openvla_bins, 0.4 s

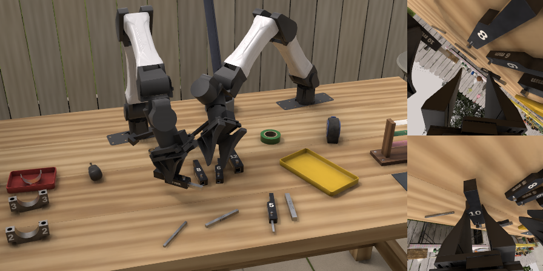R -82 105 1385, 38 88 27, 48 -44 76, 25. L 33 74 1445, 15 85 -51, 79 20 58, 47. Camera 840, -2 -87 -50

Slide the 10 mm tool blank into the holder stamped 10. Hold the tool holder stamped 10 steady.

115 153 137 128 134 136 49 130 127 146 191 205 112 159
